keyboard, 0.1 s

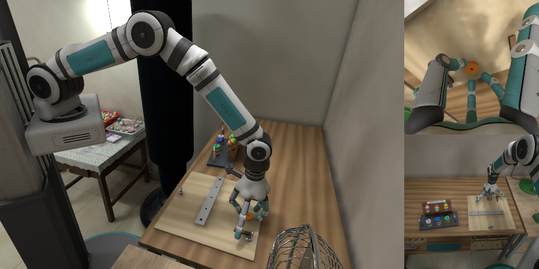R 159 573 548, 0 100 0, 99 0 -15, 41, tips 0 -28 147, 111 -36 131, 17 23 146, -17 24 146, -113 -37 129. Camera 612, 0 46 89, 100 -1 0

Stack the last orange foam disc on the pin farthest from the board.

> f3 x8 thumb 0 2 0 middle -1 0 0 ring 1 -1 0
